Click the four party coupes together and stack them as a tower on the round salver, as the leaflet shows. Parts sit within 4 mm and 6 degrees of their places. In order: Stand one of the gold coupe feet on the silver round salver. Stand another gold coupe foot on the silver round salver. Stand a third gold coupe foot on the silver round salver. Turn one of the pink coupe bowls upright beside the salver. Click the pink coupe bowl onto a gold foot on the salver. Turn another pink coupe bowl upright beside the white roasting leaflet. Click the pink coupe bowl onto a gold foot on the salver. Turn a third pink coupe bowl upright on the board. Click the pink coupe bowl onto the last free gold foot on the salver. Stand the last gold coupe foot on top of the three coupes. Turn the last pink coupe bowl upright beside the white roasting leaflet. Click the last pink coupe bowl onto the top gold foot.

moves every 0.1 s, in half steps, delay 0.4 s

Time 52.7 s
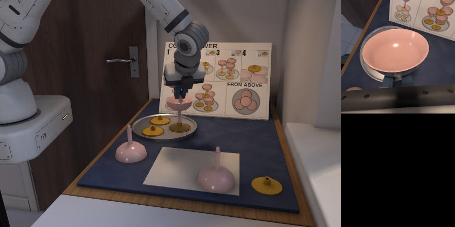C521 R505570469487580558597499523011e447457441

R480560506531498508500
R492546503520498506500
R498524501509498503500
hold
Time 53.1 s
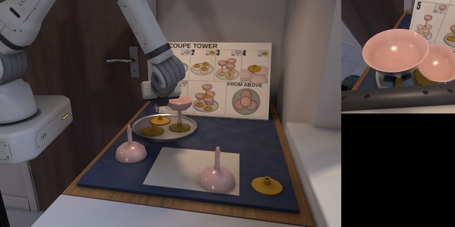C521 R488578475480558579597500525011e453463436

hold
hold
R498500501
hold
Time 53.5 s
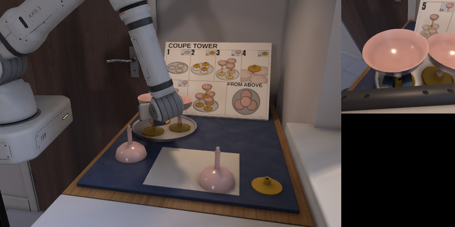C521 R485587476476543587596500527011e463476432

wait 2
R498504501
R498508504
R498510504
R498512501
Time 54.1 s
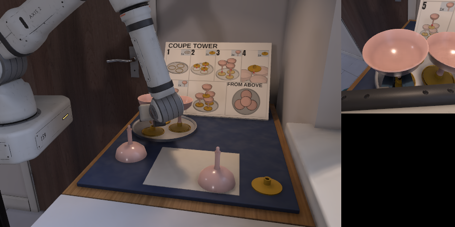C521 R485587476476543587596500527011e463476432

R500516500
R500518500
R500518500
R500512500
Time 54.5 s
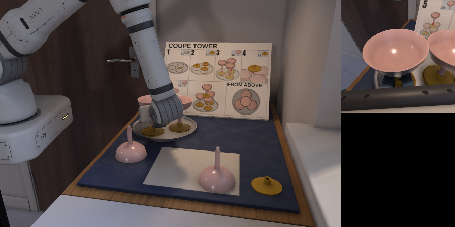C521 R485589477476543587596500527011e464477432

R499514498
R500518500
R500522500
R500524500
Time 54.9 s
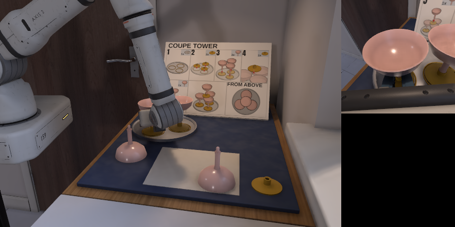C521 R485592477476542587596500527011e466480432

R500526500
hold
hold
hold
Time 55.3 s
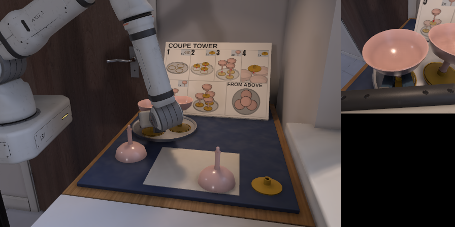C521 R485592477476541588596499527011e467481431

R500514500
R500506500
R500500500
R500492500
R500490500
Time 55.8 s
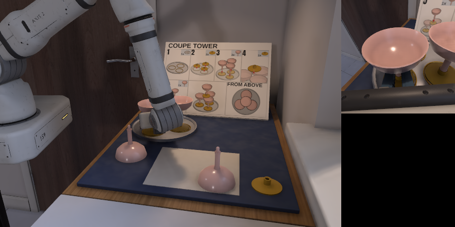C521 R485593476476540588596499527011e467482431

R500488500
hold
hold
hold
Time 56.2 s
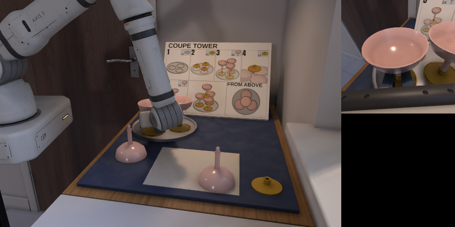C521 R485592477476542587596500527011e466480432

R499504498504500500500
R501508497507500500500
R501508497
R500506500501500502519
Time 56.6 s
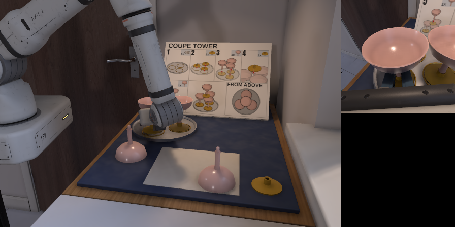C521 R485591477476543587596500527011e465479432

hold
hold
hold
hold
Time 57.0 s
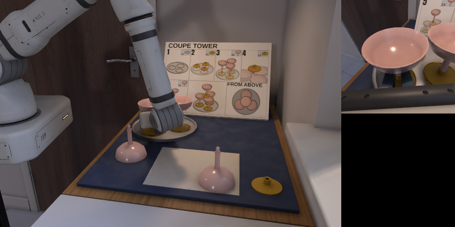C521 R485592476475540588596499527011e467481431

hold
hold
hold
R506498477493496497510
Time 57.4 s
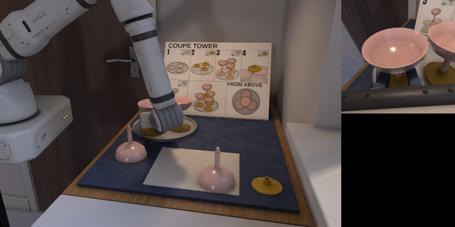C521 R485593476475540588596500527030e467481431

R513496451487488494500
R518486429477478491500
R519480423468470487500
R518472431463466483500
R515470443462464482500
R515470453464464478500
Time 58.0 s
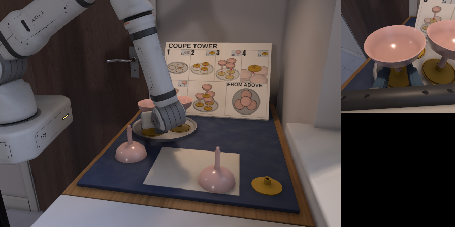C521 R486592472473544585595499530038e466480429

R514472455465464475500
R515474453467464474500
R518476450468464473500
R522480443472464471500
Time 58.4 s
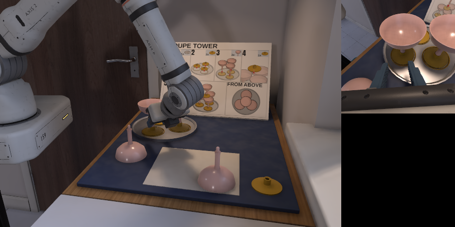C521 R490587458462566565586499551040e460472431

R525482436473464470500
R528486429474464467500
R530488428477464465500
R532492424479464464500
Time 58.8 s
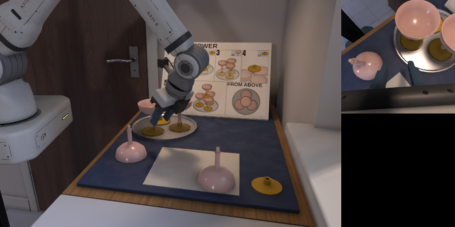C521 R493582448463585538570499571040e453463436

R533494422481464463500
R533496419483464463500
R533496422487464461500
R532500424490466459500
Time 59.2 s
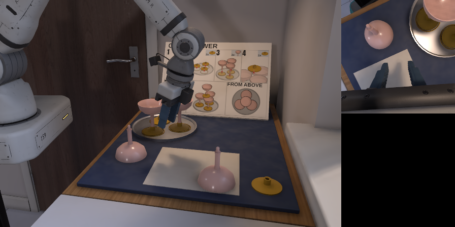C521 R499579434478596514550499587040e446457437

R531502430493466459500
R528502439495468463500
R526500448496470464500
R520502456498474468500
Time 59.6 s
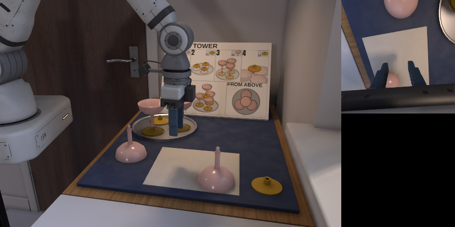C521 R506578418502600500526499597040e440453433

R517502463499476472500
R514502470500476474500
R514502474503476475500
R514504477503476472500
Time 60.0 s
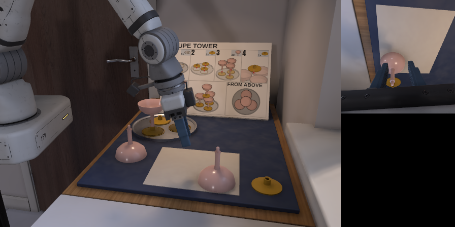C521 R512578406529596500503499600040e437452427

R515504479505474468500
R516506480507470467500
R518508484509466463500
R518510491511466462500
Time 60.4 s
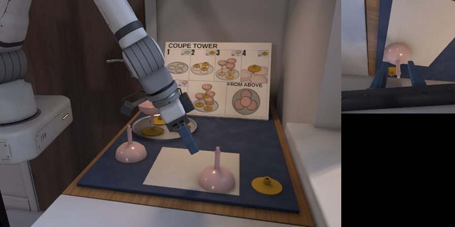C521 R515579399545589507487499599040e436453421

R519512500513468465500
R519512507512474471500
R518512510512480478500
R513510509507486486500
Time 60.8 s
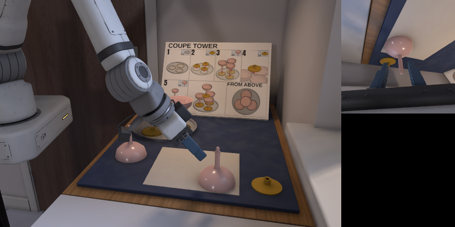C521 R517580395561576522467499594040e438459411

hold
hold
hold
R510508508
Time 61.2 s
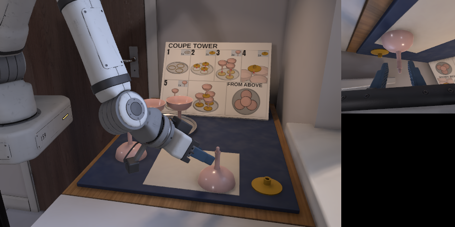C521 R521583396569560541449500586040e443468401

R521516515
R532524520501500502500
R533526522501500502488
R529522519
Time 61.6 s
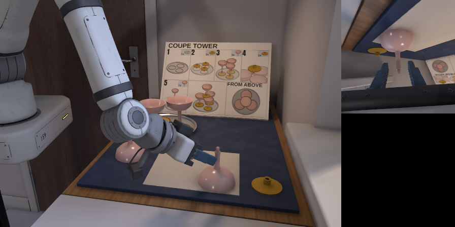C521 R522583396570557543447500585040e444470400

R521516515
R510508508
hold
hold
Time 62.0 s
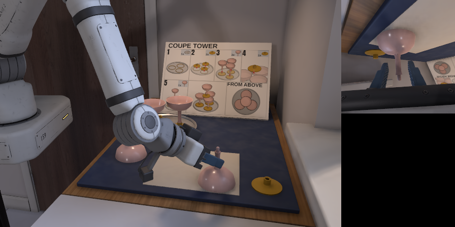C521 R527588400569557544447499585040e448473401

R499500498500500500481
hold
hold
hold
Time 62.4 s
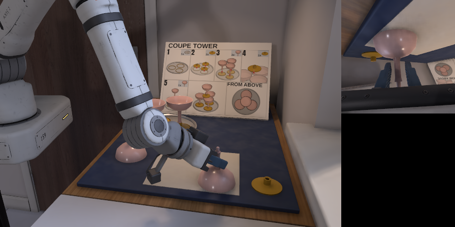C521 R530590402569558544447500585028e451475402

hold
R500500500500500500497
hold
hold
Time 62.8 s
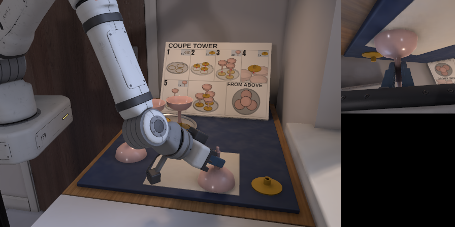C521 R530590402569557544447500585011e451476402

hold
hold
R502498499
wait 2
R500500500
hold
R500498500
R498484501494494509500
R498468504488486518500
R499460506480478527500
R498466504474474533500
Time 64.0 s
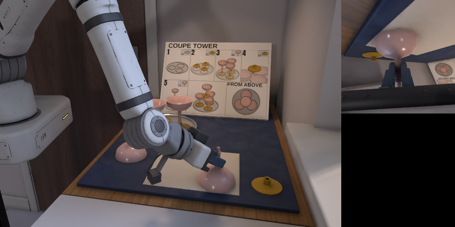C521 R531590401569558544447500585011e451476402

R500474500469472537500
R498484501464472537500
R498490501463472536500
R498494501462472534500
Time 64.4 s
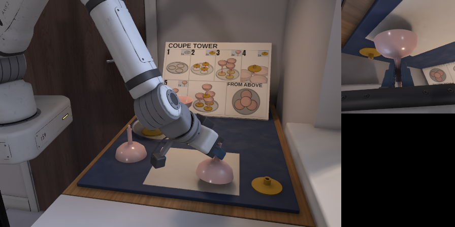C521 R530584402555571544438500578011e449471406

R498496501461472532500
R498498501459472529500
R497498499457472525500
R499500498456472524500
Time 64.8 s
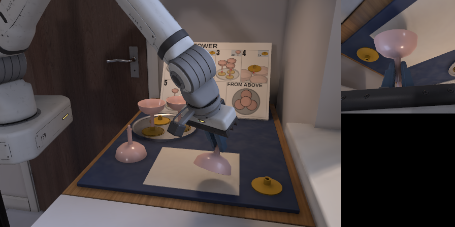C521 R530581402528590533424500565011e450467414

R499502498455472522500
R502504499455470522500
R502506499454470518500
R502510499453472516500
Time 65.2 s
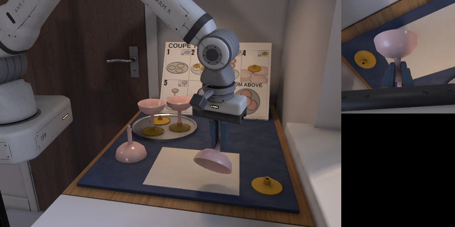C521 R530580402505600508412500548011e454468422

R499514498453472511500
R502520499452472510500
R502524499451472508500
R504528500449472506500
